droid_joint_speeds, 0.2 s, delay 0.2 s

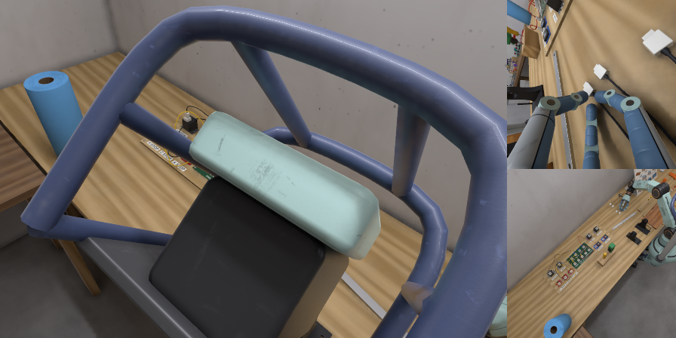R joints 17 39 75 46 90 43, 506 21 885, -18 77 -60, 14 -59 -80, 12, tips 0 -14 146, 12 7 146, -12 7 146. Torso joints 153. Base. Camera -99 135 1679, 56 47 -69, 67 -74 4

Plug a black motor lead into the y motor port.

[-0.01, -0.03, 0.13, 0.06, -0.11, -0.01, 0.91, 0.000, 0.000, 0.000, 0.000, 0.000, 0.000, 0.000, 0.000, 0.000, 0.000, 0.000, 0.000, 0.00]
